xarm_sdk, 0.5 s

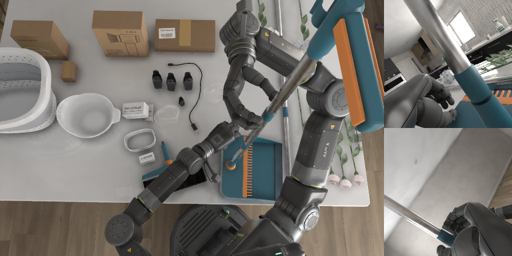R 244 -237 1596, -98 10 17, 11 99 4, 36, tips 15 21 124, 21 72 125, 4 73 126, -13 73 122, -28 75 109. L 301 -322 1028, -11 -58 -81, 2 81 -58, 7, tips 16 -36 124, 21 -58 126, 3 -59 125, -13 -59 122, -27 -61 109. Camera 202 10 2171, 19 -20 -96, -70 -72 1
right.set_servo_cartesian([243.8, -237.3, 1595.7, 13.7, -79.9, -19.6])
right.set_gripper_position(318)
right.move_thumb(14.9, 21.4, 124.1)
right.move_index(21.3, 72.2, 125.2)
right.move_middle(4.0, 72.6, 125.5)
right.move_ring(-12.7, 73.1, 122.0)
right.move_little(-27.7, 74.7, 109.5)
left.set_servo_cartesian([300.5, -321.6, 1027.5, -144.3, -4.5, 175.5])
left.set_gripper_position(64)
left.move_thumb(15.9, -36.2, 124.2)
left.move_index(20.8, -58.1, 125.6)
left.move_middle(3.4, -58.7, 125.0)
left.move_ring(-12.5, -58.5, 121.9)
left.move_little(-27.4, -60.7, 109.3)

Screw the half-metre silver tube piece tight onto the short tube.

right.set_servo_cartesian([243.4, -237.9, 1595.5, 13.1, -79.9, -19.1])
right.set_gripper_position(238)
right.move_thumb(14.9, 25.2, 124.1)
right.move_index(21.3, 68.2, 125.2)
right.move_middle(4.0, 66.7, 125.2)
right.move_ring(-12.7, 65.9, 122.0)
right.move_little(-27.7, 68.8, 109.5)
left.set_servo_cartesian([300.9, -321.9, 1023.1, -144.6, -4.3, 175.6])
left.set_gripper_position(150)
left.move_thumb(11.7, -26.1, 126.3)
left.move_index(21.5, -58.2, 125.1)
left.move_middle(3.4, -59.2, 125.1)
left.move_ring(-12.6, -58.4, 121.9)
left.move_little(-27.4, -61.1, 109.3)
